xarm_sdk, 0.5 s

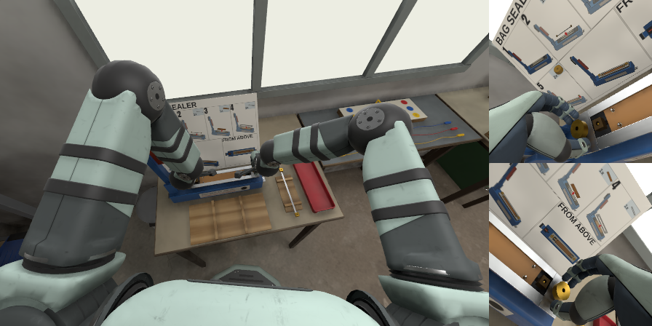R 522 -9 107, -1 2 -100, 99 14 -1, 29, tips 13 19 104, 20 61 105, 5 61 105, -8 34 55. L 457 237 107, -1 0 -100, -81 -59 1, 30, tips 12 -18 104, 20 -60 105, 5 -61 105, -8 -34 55. Base. Head 4 57. Camera 125 4 757, 54 4 -84, 7 -100 0
right.set_servo_cartesian([521.9, -8.8, 106.9, -179.6, -1.1, 98.3])
right.set_gripper_position(311)
right.move_thumb(13.0, 18.7, 104.0)
right.move_index(20.2, 60.8, 105.3)
right.move_middle(5.3, 60.7, 105.2)
right.move_ring(-8.3, 33.6, 54.7)
left.set_servo_cartesian([456.8, 237.2, 107.1, 179.6, 0.5, -54.0])
left.set_gripper_position(313)
left.move_thumb(11.9, -18.3, 104.2)
left.move_index(20.1, -60.2, 104.9)
left.move_middle(5.4, -61.0, 104.8)
left.move_ring(-8.2, -33.6, 54.8)
base.move(0.0, 0.0, 0.0)
head.move(4.0, 56.9)

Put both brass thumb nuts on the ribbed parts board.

right.set_servo_cartesian([523.0, -6.8, 105.5, -179.5, -0.2, 75.1])
right.set_gripper_position(50)
right.move_thumb(13.4, 29.7, 102.2)
right.move_index(19.4, 50.7, 104.1)
right.move_middle(5.3, 52.0, 103.4)
right.move_ring(-8.3, 33.9, 55.0)
left.set_servo_cartesian([457.8, 238.0, 105.4, 179.6, 0.1, -76.7])
left.set_gripper_position(53)
left.move_thumb(12.9, -26.8, 103.3)
left.move_index(20.1, -53.6, 104.9)
left.move_middle(5.5, -52.3, 104.5)
left.move_ring(-8.2, -33.7, 55.1)
base.move(-0.1, 0.0, 0.0)
